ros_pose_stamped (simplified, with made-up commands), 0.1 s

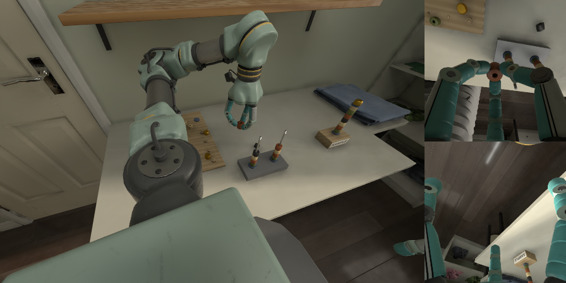R 451 -34 227, 0 0 -100, 0 100 0, 142, tips 0 -82 147, 71 41 147, -71 41 147. L 297 419 219, 0 0 -100, 82 58 0, 17, tips 0 15 146, 14 -8 146, -15 -9 146. Base. Head 67 46. Camera 55 77 552, 27 64 -72, 92 -38 0
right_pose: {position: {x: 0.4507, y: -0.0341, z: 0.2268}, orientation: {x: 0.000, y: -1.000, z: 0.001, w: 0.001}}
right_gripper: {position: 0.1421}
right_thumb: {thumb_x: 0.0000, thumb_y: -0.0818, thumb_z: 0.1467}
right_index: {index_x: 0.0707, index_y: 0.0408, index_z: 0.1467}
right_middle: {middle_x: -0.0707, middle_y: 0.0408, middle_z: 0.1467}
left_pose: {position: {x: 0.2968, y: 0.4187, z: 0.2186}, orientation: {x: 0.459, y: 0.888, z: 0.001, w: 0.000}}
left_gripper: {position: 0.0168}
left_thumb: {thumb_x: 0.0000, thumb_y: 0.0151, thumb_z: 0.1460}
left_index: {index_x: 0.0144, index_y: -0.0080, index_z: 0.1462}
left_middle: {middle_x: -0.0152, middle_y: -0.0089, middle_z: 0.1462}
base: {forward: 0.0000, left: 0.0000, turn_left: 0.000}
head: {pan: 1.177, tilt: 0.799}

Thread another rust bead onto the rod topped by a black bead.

right_pose: {position: {x: 0.4506, y: -0.0340, z: 0.2269}, orientation: {x: 0.000, y: -1.000, z: 0.000, w: 0.001}}
left_pose: {position: {x: 0.3369, y: 0.3721, z: 0.2350}, orientation: {x: 0.459, y: 0.888, z: 0.000, w: 0.001}}
left_gripper: {position: 0.0018}
left_thumb: {thumb_x: 0.0000, thumb_y: 0.0053, thumb_z: 0.1414}
left_index: {index_x: 0.0010, index_y: -0.0002, index_z: 0.1396}
left_middle: {middle_x: -0.0015, middle_y: -0.0024, middle_z: 0.1392}
base: {forward: 0.0000, left: 0.0001, turn_left: 0.000}
head: {pan: 1.175, tilt: 0.799}
